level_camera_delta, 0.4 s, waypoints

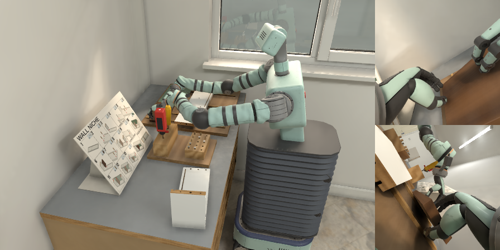R -146 850 1591, -49 74 -46, -22 -62 -76, 48, tips 13 9 104, 20 70 105, 5 70 105. L -193 859 1479, -21 95 23, 97 22 -3, 19, tips 11 -24 104, 20 -55 105, 6 -56 106. Base. Camera 912, -1 52 85, 100 2 0

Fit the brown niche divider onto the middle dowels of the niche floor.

R499500502500500500493t500506500i500495500m500495500 L500503502500500500506t506506502i500500500m500500500 B500500500
